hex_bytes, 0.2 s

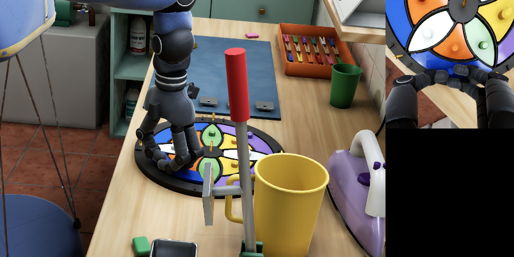R -10 660 1105, 0 100 0, 75 0 -66, 2, tips 0 -14 159, 15 16 161, -15 5 158. Base. Camera 1522, 3 46 89, 100 -7 0

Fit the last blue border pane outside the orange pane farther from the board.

8027FF832805800817FFF800800800800800800800800800800800800
